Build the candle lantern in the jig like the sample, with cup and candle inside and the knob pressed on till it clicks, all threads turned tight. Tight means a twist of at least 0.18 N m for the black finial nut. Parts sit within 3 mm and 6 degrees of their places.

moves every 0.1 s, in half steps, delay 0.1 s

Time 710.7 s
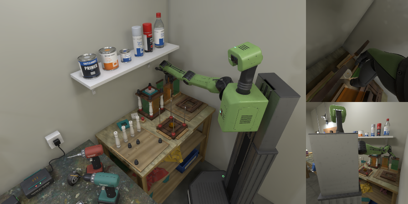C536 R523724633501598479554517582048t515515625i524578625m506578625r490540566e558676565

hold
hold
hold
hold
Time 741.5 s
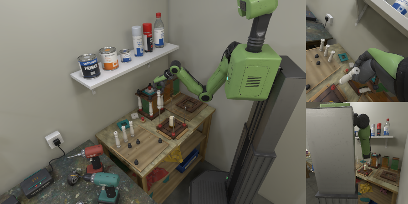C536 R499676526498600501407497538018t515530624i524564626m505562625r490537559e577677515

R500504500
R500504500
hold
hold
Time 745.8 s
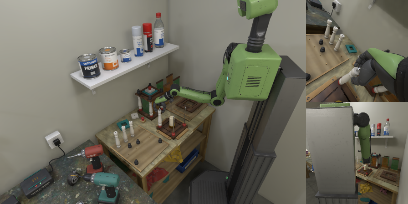C536 R499718526498600501405497532035t515522624i524572626m506571625r490540566e595683509

R498464500m500503500
R498460500
R496448502500502502500
R486434509500506506500
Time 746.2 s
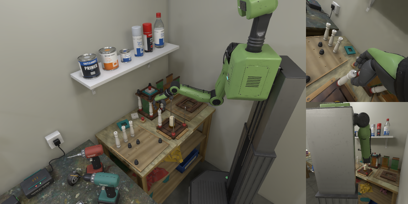C536 R499711526497600501406497533041t514519624i524575626m506575625r490540566e594682510

R467428524499512512500
R448430541499516520500
R436436549499516526500
R433438553499516528500
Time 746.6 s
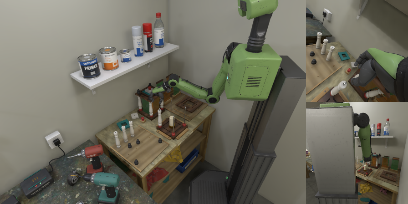C536 R492697530489599501409489540041t514519624i524575626m506575625r490540566e587680515

R435438553497516530500
R439436555495516530500
R445438553495514530500
R450440551497512528500
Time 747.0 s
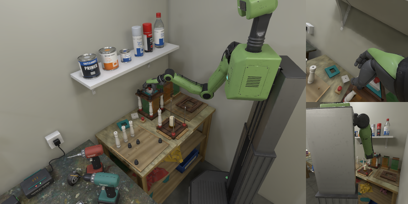C536 R477684541468595502419472551041t514519624i524575626m506575625r490540566e580676522

R464452540497510522500
R475464529499506516500
R489482515
R496494504500502504500
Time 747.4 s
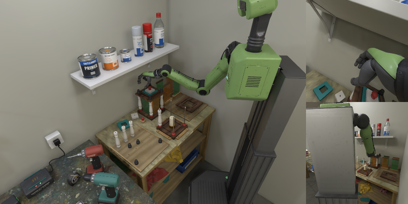C536 R468673550454588503428460557041t514519624i524575626m506575625r490540566e575672527

hold
R502500500500500500500
hold
B500500504
R500500500 B500500511
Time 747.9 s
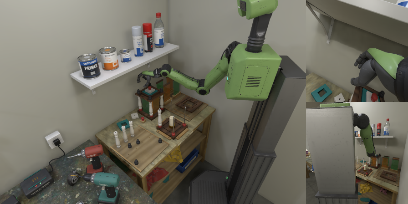C536 R468672551452588503429459557041t514519624i524575626m506575625r490540566e575672528

B500500520
R498500498 B500500529
B500500537
B500500544
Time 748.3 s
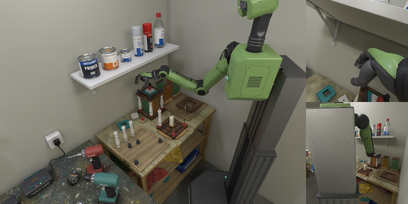C536 R463672543452588500426459554041t514519624i524575626m506575625r490540566e572672526

R500500498 B500500550
B500500556
R500500498 B500500563
B500500569
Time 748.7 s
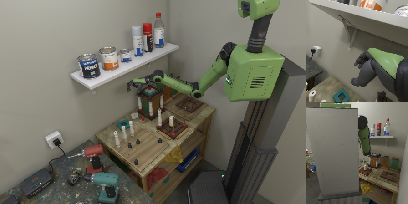C536 R452672520453588493419459543041t514519624i524575626m506575625r490540566e562672518

R498500496 B500500573
B500500577
B500500580
B500500583
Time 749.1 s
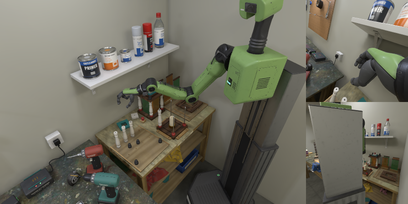C536 R441673483455588484412460524041t514519624i524575626m506575625r490540566e549672504

R502498500500500500500 B500500585
B500500586
B500500586
B500500585
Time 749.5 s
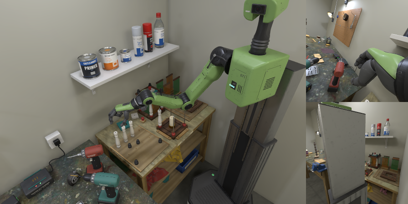C536 R439672438461588473409460502041t514519624i524575626m506575625r490540566e538672486

B500500584
B500500581
B500500578
B500500574
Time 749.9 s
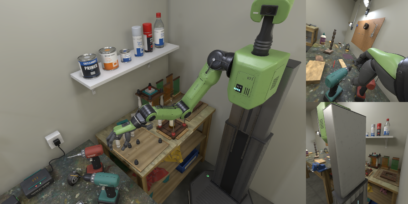C536 R448672395468588464411460480041t514519624i524575626m506575625r490540566e532672465

B500500569
R500500500 B500500564
B500500559
B500500552
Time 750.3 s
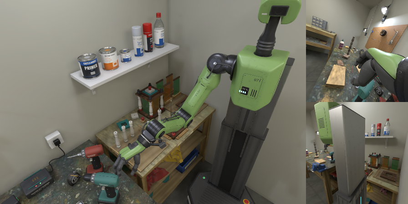C536 R463672361476588459417460462041t514519624i524575626m506575625r490540566e532672447

B500500545
R500500502 B500500537
B500500530
R500500502 B500500522
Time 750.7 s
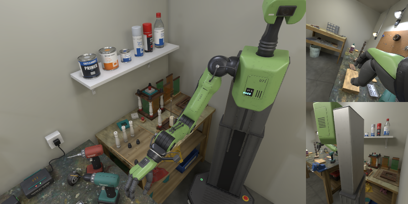C536 R477672341482588456423460451041t514519624i524575626m506575625r490540566e533672435

R500500502500500500500 B500500514
R498500502 B501500505
B507500500
B520500499
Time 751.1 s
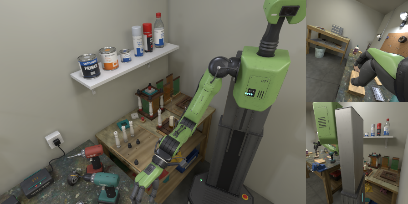C536 R482672335484588455425459447041t514519624i524575626m506575625r490540566e534672432

B534500499
B547500500
B556500500
B562500500
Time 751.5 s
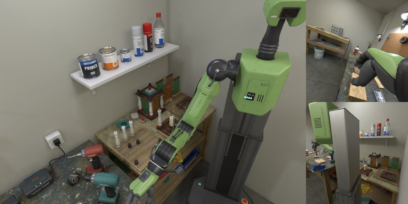C536 R475672321484588455425459448041t514519624i524575626m506575625r490540566e525672415

B563500499
B560500499
B554500500
B545500500
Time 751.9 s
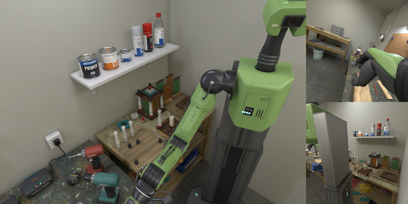C536 R465673300484588455425460448041t514519624i524575626m506575625r490540566e517672397

B533500500
B519500500
B506500498
B499500492
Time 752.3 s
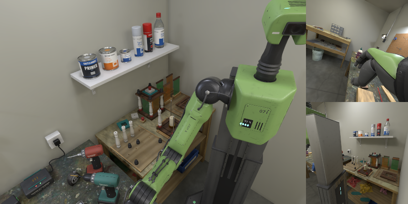C536 R458673286484588455425460447041t514519624i524575626m506575625r490540566e510672383

B498500482
B500500472
R496502498 B501500462
B501500453
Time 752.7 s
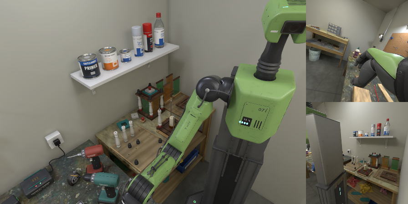C536 R454672294482588456423459451041t514519624i524575626m506575625r490540566e510672388

R500500502 B500500445
R502498506 B500500438
R502498506500500500500 B500500432
B500500427
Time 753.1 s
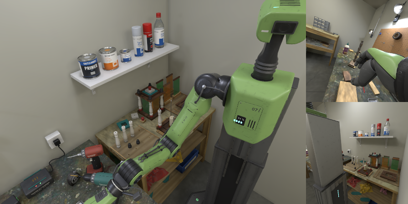C536 R438672317475588459416459464041t514519624i524575626m506575625r490540566e508672401

B500500422
R498500500 B500500419
B500500417
B500500416
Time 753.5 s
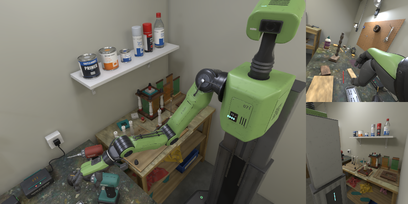C536 R421673359466588467410460486041t514519624i524575626m506575625r490540566e511672426

B500500417
B500500418
B500500422
B500500426
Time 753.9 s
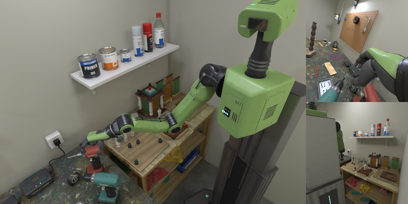C536 R415672403459588476409459508041t514519624i524575626m506575625r490540566e519672446

B500500432
B500500438
R500500498 B500500445
B500500453
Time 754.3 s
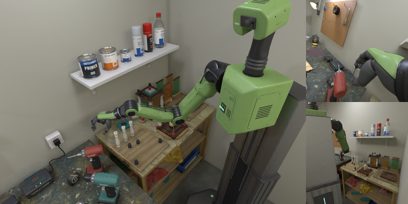C536 R418672434455588484412459524041t514519624i524575626m506575625r490540566e525672456

B500500462
B500500472
R500498498 B500500482
B500500491
